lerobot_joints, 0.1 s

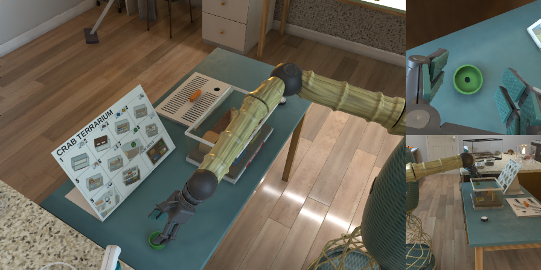R joints 100 -6 78 84 69 53 57, 733 441 80, 44 43 -79, 71 -71 0, 77. Torso joints 490. Base. Camera 303 890 1102, 36 -61 -71, -86 -51 0
{"j1.pos": 99.7, "j2.pos": -6.4, "j3.pos": 77.6, "j4.pos": 83.6, "j5.pos": 69.5, "j6.pos": 52.7, "j7.pos": 56.8, "grip.pos": 69, "t1.pos": 489.7, "forward.pos": 0.0, "left.pos": 0.0, "turn_left.pos": 0.0}

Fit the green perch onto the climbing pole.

{"j1.pos": 99.4, "j2.pos": -6.5, "j3.pos": 77.3, "j4.pos": 83.3, "j5.pos": 69.1, "j6.pos": 52.4, "j7.pos": 56.9, "grip.pos": 69, "t1.pos": 489.6, "forward.pos": 0.0, "left.pos": 0.0, "turn_left.pos": 0.0}
